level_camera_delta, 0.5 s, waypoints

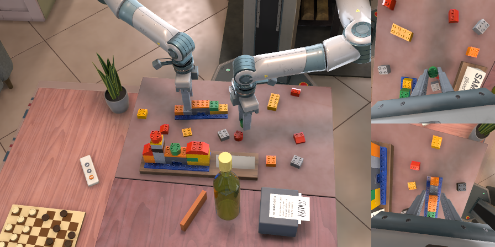R -111 1247 1045, 0 100 0, 9 0 100, 50. L 80 1269 949, 0 100 0, 25 0 -97, 31. Base. Camera 1323, -8 80 60, 100 10 0

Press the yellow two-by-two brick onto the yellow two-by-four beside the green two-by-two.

R373512501499508501500 L390471570500525501490 B500500500
